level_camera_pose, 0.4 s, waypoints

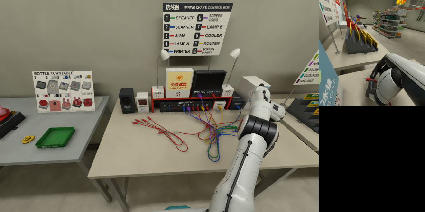R 777 598 677, 27 87 42, 85 0 -53, 0, tips 25 51 154, 27 78 156, 9 65 89, -14 61 79, -31 60 72. Base. Head -3 37. Camera 622, 0 60 80, 100 0 0
R694649419527587542585500447000t500500500i500500500m500500500r500500500l500500500 B500500500 E500500

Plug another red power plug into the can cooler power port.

R687648426506588548598504480000t500507497i500493497l501500500
